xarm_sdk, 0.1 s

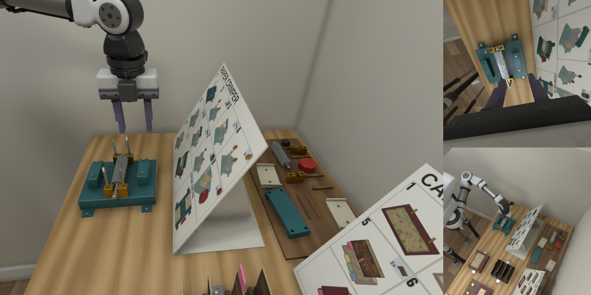R 521 237 184, 1 0 -100, 99 -10 1, 46. Base. Camera 544 -285 480, 27 78 -57, 96 -28 7
arm.set_servo_cartesian([520.6, 236.8, 183.7, 179.6, 0.0, 84.2])
arm.set_gripper_position(356)
base.move(0.0, 0.0, 0.0)

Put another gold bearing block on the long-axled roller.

arm.set_servo_cartesian([577.8, 226.2, 222.8, 179.8, 0.5, 84.6])
arm.set_gripper_position(388)
